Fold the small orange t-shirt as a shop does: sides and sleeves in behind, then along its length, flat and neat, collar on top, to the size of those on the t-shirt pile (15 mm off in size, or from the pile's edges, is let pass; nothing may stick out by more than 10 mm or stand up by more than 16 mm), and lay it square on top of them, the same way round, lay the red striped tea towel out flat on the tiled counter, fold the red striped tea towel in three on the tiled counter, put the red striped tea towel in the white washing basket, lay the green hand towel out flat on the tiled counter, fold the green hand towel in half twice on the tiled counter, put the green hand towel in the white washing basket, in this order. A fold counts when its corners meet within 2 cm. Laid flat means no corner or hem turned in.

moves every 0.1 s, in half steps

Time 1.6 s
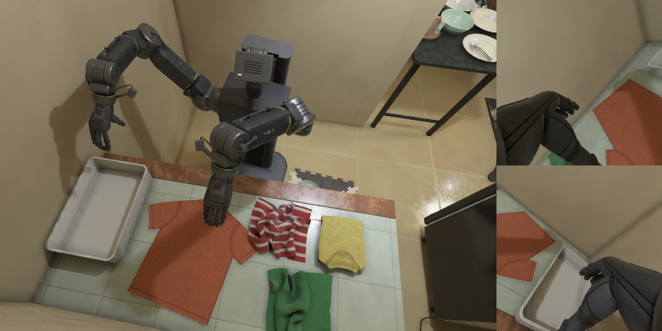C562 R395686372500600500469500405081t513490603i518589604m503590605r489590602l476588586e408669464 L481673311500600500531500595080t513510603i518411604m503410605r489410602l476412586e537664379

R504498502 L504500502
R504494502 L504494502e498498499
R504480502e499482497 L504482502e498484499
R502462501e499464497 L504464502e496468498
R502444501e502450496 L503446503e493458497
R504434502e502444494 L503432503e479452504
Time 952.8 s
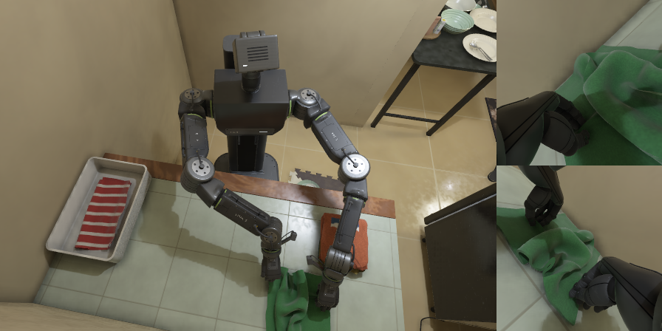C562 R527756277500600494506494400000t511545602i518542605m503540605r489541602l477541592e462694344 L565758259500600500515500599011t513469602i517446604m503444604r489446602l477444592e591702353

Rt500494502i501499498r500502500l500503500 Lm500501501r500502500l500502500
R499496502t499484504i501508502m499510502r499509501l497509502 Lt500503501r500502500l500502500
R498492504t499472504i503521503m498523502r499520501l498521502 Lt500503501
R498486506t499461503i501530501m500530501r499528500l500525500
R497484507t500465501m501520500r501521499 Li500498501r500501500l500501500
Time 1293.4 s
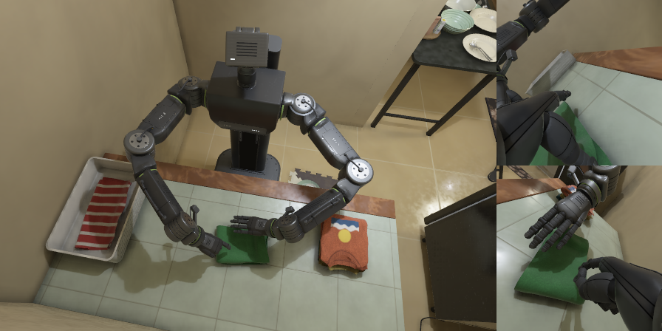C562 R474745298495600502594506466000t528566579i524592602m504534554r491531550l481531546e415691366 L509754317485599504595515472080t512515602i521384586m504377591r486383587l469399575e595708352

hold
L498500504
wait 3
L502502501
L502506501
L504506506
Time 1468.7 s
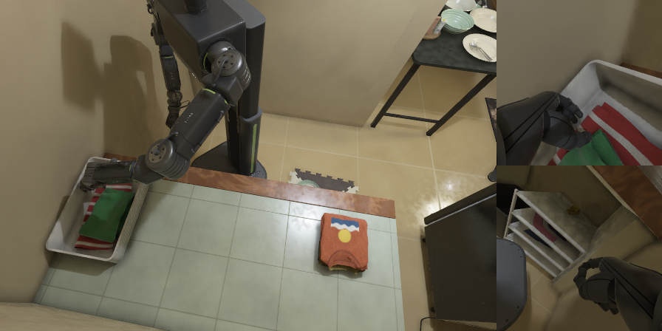C562 R407816469500600500479500402000t528566579i524592602m504534554r491531550l481531546e407706525 L362745353507600498595493470026t515470605i518431606m504432605r490426603l475422591e447667342

L501498492
L501498487
L499500487
L500500485
L499500487
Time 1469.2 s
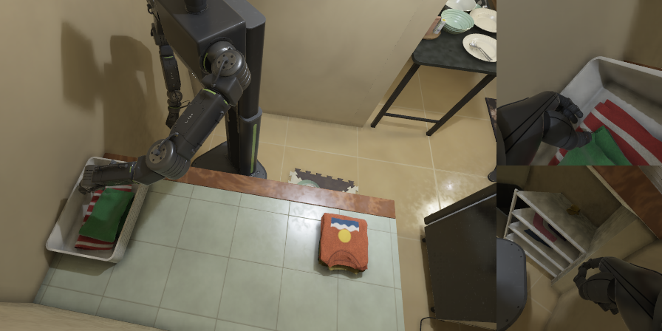C562 R407816469500600500479500402000t528566579i524592602m504534554r491531550l481531546e407706525 L361745351507600498595493470026t515470605i518431606m504432605r490426603l475422591e447668342

L500498485
L499498487
L501500487
L501502487
L500504489
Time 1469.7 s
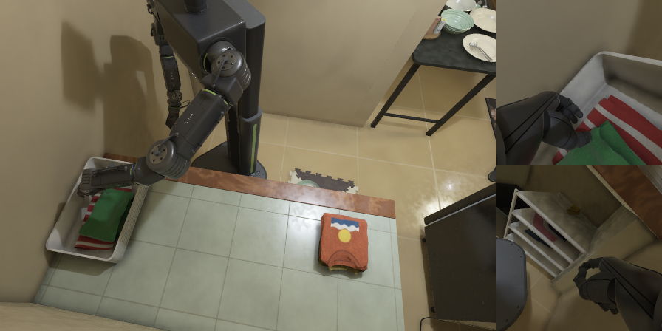C562 R407816469500600500479500402000t528566579i524592602m504534554r491531550l481531546e407706525 L361745348507600498595493470026t515470605i518431606m504432605r490426603l475422591e447669343

L502508490
L501510492
L503510493
L502510496
L504512502
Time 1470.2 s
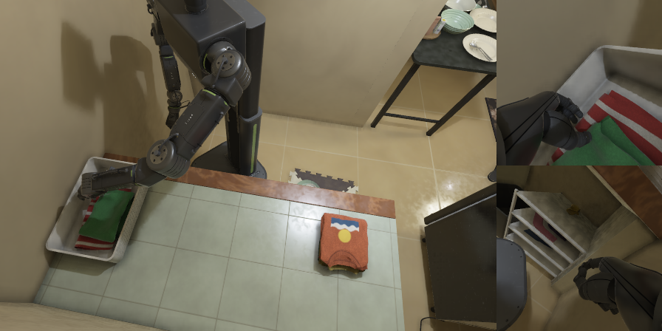C562 R407816469500600500479500402000t528566579i524592602m504534554r491531550l481531546e407706525 L361748346507600498595493470026t515470605i518431606m504432605r490426603l475422591e447671344

L503512503
L503512503
L502512505
L503512508
L505510509
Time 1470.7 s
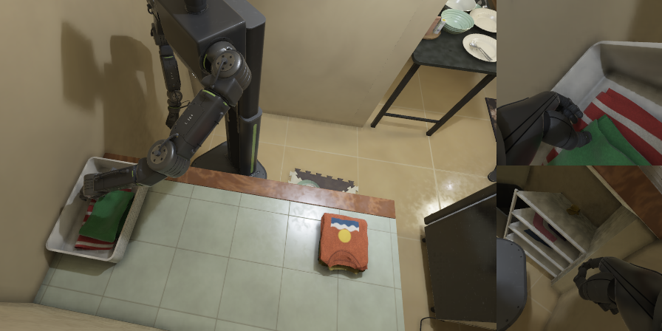C562 R407816469500600500479500402000t528566579i524592602m504534554r491531550l481531546e407706525 L361750347507600498595493470026t515470605i518431606m504432605r490426603l475422591e446673345

L504506506
hold
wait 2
L504500502
L503500503
L504500506
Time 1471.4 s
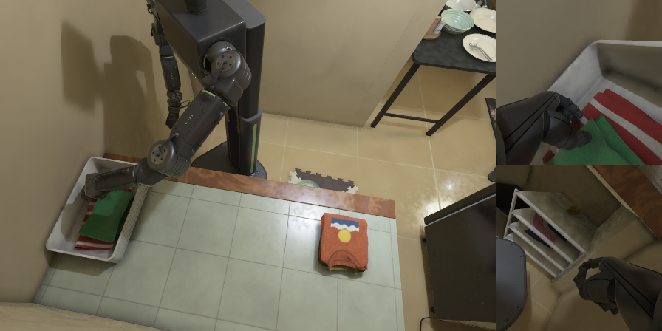C562 R407816469500600500479500402000t528566579i524592602m504534554r491531550l481531546e407706525 L361752347507600498595493470026t515470605i518431606m504432605r490426603l475422591e446673346

L506500507498500499500
L506500507
L505500509
L505498509
L507498509
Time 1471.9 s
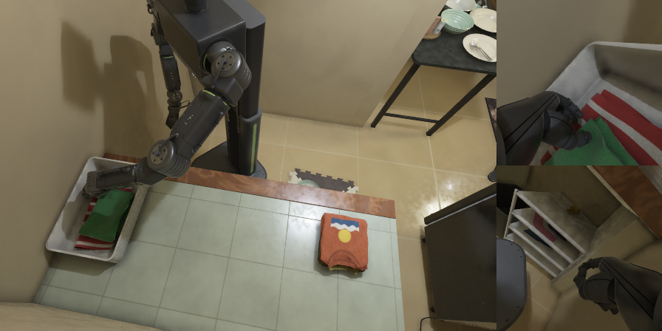C562 R407816469500600500479500402000t528566579i524592602m504534554r491531550l481531546e407706525 L362752349507600497595492471026t514470605i518431606m504432605r490426603l475422591e446673345

hold
L506498507
L505498504
L505498504
hold
